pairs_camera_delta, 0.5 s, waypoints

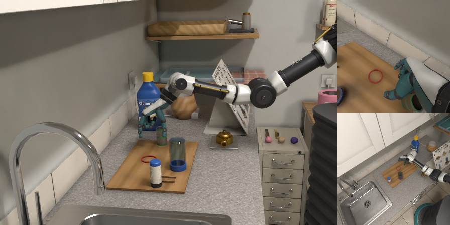R -64 82 1463, 2 100 4, -100 2 5, 50, tips 15 2 124, 15 91 125, 6 44 74, -10 40 66, -21 39 60. Base. Camera 603, -4 -95 -30

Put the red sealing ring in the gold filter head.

position x=-12 y=+64 z=-35 rotation rx=+0.6 ry=+11.6 rz=+3.2 grip=-7 thumb thumb_x=+0 thumb_y=+5 thumb_z=+0 index index_x=+0 index_y=-5 index_z=+0 middle middle_x=+0 middle_y=-1 middle_z=+0 ring ring_x=+0 ring_y=+0 ring_z=+0 little little_x=+0 little_y=+0 little_z=+0 | base forward=+0 left=+0 turn_left=+0.0
